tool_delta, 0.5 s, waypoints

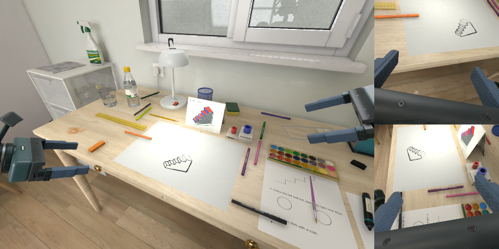R 298 211 318, -70 57 43, 43 -14 89, 110. L -294 317 304, 64 54 55, 66 -3 -75, 110. Base. Camera 443, 0 57 82, 100 0 0

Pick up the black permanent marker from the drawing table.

R485498496492497509461 L500500500500500500461
